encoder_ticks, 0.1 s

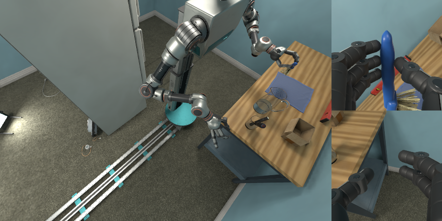R joints -19 36 -6 133 18 -44 106, 518 -331 1098, 84 26 -48, 30 -95 0, 34, tips 0 -27 145, 23 24 146, 0 25 146, -23 102 129. L joints -8 60 -31 129 -51 -45 131, 536 324 1230, 100 -6 -4, -6 -55 -83, 16, tips 0 20 144, 23 -17 146, 0 -15 147, -23 -12 147. Torso joints 919. Base. Camera 449 -791 1855, -32 35 -88, 69 72 3
1833,2461,1977,3562,2254,1546,3254,34,0,-27,145,23,24,146,0,25,146,-23,102,129,1961,2733,1699,3520,1468,1533,3536,16,0,20,144,23,-17,146,0,-15,147,-23,-12,147,919,0,0,2048

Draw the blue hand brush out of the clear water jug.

1833,2462,1978,3564,2255,1544,3255,34,0,-27,145,23,24,146,0,25,146,-23,102,130,1945,2682,1652,3429,1331,1500,3487,2,0,-2,135,23,-4,142,0,-1,141,-23,0,142,918,0,0,2048
